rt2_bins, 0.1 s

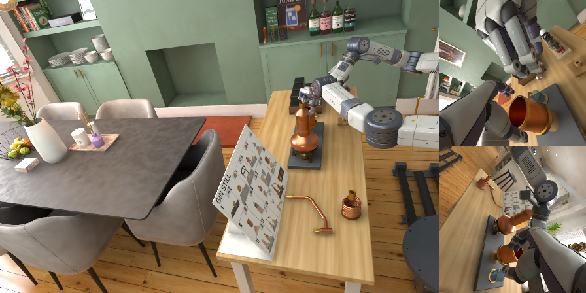R 539 -292 214, 34 1 -94, 39 91 15, 38, tips 15 20 124, 24 73 125, 6 73 125, -10 40 66, -21 39 59. L 651 -242 177, 32 -11 -94, -24 95 -19, 87, tips 15 4 125, 24 -97 126, 7 -98 126, -10 -41 58, -22 -41 53. Base. Camera 542 976 899, 36 -74 -58, -93 -29 -21

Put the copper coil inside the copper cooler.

0 125 147 125 129 129 129 164 128 126 128 128 129 128 128 130 128 128 128 128 128 128 129 121 139 138 128 128 129 15 128 128 128 128 128 128 128 128 128 128 128 129 128 128 130 128 128 128
